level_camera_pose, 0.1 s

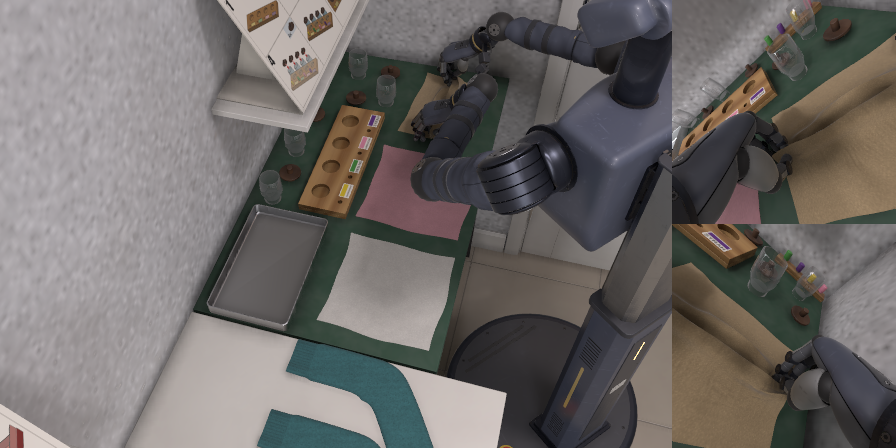R 258 1359 1552, -2 100 1, -95 -2 31, 0, tips 16 55 116, 24 50 123, 4 52 123, -13 52 122, -28 54 109. L 194 1360 1350, -1 100 1, 94 2 -33, 7, tips 17 -46 117, 20 -59 122, 4 -76 123, -13 -71 121, -28 -87 110. Base. Camera 1372, -4 79 61, 100 5 0
R564840638498600501405498531000t500500500i500500500m500500500r500500500l500500500 L548840587499600501594502467007t500500500i500500500m500500500r500500500l500500500 B500500500

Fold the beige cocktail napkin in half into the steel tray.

R566842637500600501405499531000t502511494i495487494m501494498r500497500l501497500 L549841587500600500594501466000t501491497i500511497m500512499r500507500l501499500
